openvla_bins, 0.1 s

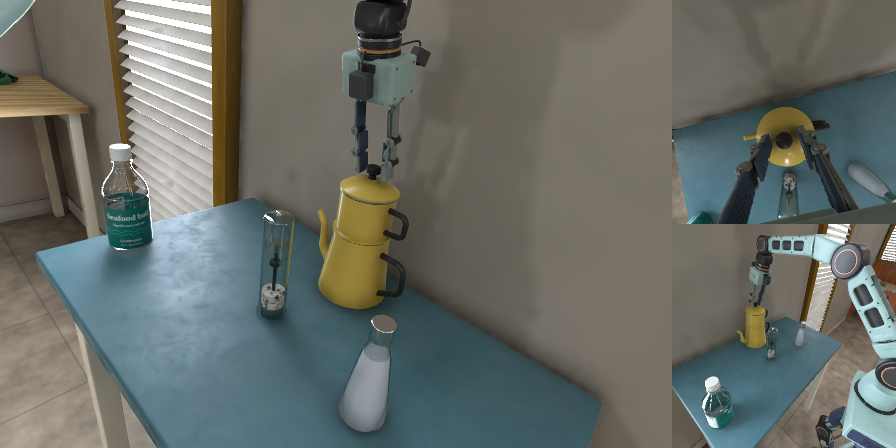R 67 -104 663, 2 79 61, 74 40 -55, 44. Base. Camera 468, 14 -88 -45

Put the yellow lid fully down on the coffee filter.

128 127 127 128 128 128 81 128 128 128
